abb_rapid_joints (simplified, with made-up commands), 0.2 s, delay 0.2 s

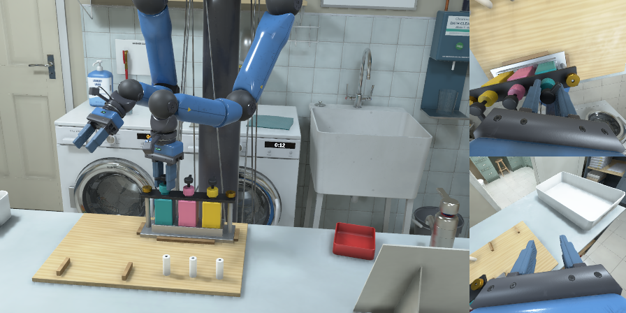R joints 8 -27 136 -23 -58 -153, 412 -338 231, 69 -44 -57, -53 -85 0, 48. L joints -36 27 80 0 -107 -168, 494 -87 162, 0 0 -100, -41 -91 0, 30. Torso joints 827. Base. Camera 1687 179 698, -93 -6 -35, -8 100 3
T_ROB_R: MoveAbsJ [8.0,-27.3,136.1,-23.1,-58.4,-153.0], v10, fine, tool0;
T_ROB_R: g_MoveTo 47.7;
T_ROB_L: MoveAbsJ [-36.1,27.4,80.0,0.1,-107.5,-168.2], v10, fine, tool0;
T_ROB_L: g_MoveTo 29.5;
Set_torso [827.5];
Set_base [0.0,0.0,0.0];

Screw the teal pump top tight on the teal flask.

T_ROB_L: MoveAbsJ [-36.1,27.6,79.6,0.1,-107.3,-168.2], v10, fine, tool0;
T_ROB_L: g_MoveTo 55.5;
